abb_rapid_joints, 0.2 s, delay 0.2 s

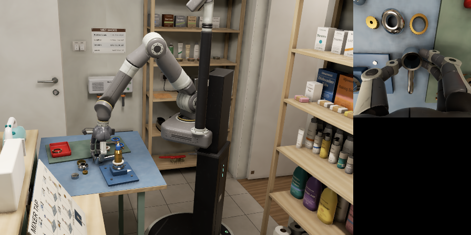R joints -64 33 -24 119 19 30 55, 425 333 39, 10 7 -99, 73 -68 3, 42, tips 0 -35 175, 30 25 177, 0 30 178, -30 95 176. Torso joints 774. Base. Camera -563 1661 834, 37 -87 -33, -91 -40 5
MoveAbsJ [-63.6,32.5,-23.9,119.5,19.3,30.1,55.1], vmax, fine, tool0;
g_MoveTo 42.2;
Set_thumb [0.0,-35.0,175.2];
Set_index [30.3,25.4,177.4];
Set_middle [0.0,30.5,177.8];
Set_ring [-30.3,95.1,176.3];
Set_torso [773.9];
Set_base [0.0,0.0,0.0];

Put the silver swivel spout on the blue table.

MoveAbsJ [-63.6,32.5,-23.9,119.5,19.2,30.2,55.1], vmax, fine, tool0;
g_MoveTo 54.2;
Set_thumb [0.0,-43.0,175.3];
Set_index [30.3,36.2,177.6];
Set_middle [0.0,38.7,177.9];
Set_ring [-30.3,101.9,172.3];
Set_base [-0.1,0.1,0.0];
